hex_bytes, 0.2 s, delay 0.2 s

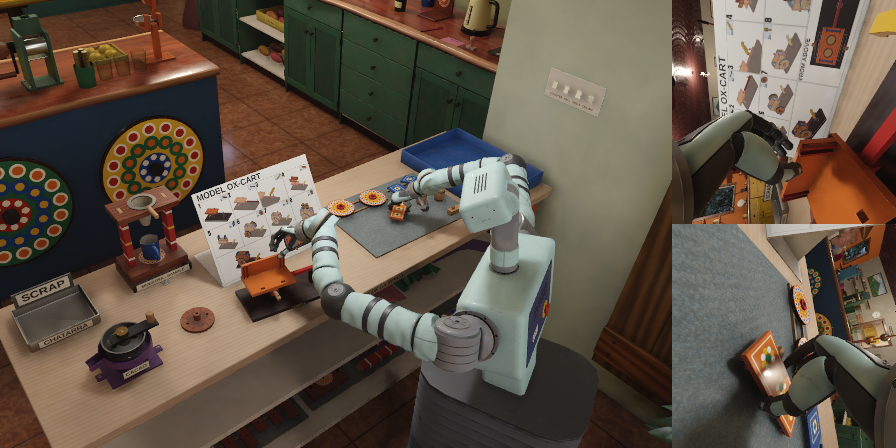R 280 1258 1775, 8 94 33, -97 0 23, 29, tips 13 11 104, 13 67 105, 5 37 60. L -130 1140 1372, -53 82 -24, 53 9 -85, 18, tips 12 -24 105, 17 -55 105, 3 -54 105. Base. Camera 2088, 2 60 80, 100 -4 0

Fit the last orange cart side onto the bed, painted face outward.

7EA8077C6800800800D378008008008008008008008007EF800800800800800800C58800800800800800800800800800800800800
